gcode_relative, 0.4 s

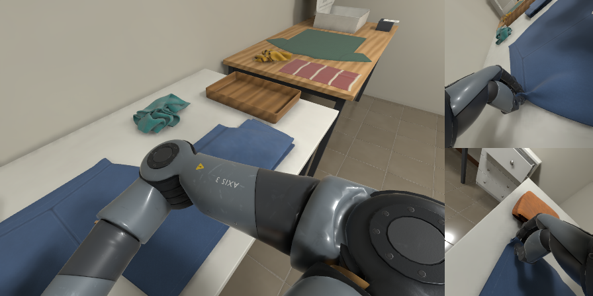R 203 307 814, 0 -1 -100, -30 95 0, 4, tips 18 43 117, 25 61 122, 6 67 123, -15 70 121. L 632 301 817, 2 -6 -100, -46 88 -6, 0, tips 17 -42 121, 25 -58 124, 6 -58 124, -13 -54 121. Base. Head -35 42. Camera 118 -48 1319, 61 -43 -67, -57 -82 0

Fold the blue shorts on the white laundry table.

T1 G91 G1 X1.3 Y-2.6 Z-2.1 A0.0 B0.0 C0.0 S4.1
T1 M100 (thumb) -2.1 -14.4 8.1
T1 M100 (index) 0.1 3.4 2.1
T1 M100 (middle) 0.0 -1.6 1.3
T1 M100 (ring) 1.4 -7.5 0.0
T2 M100 (middle) 0.0 1.8 -0.4
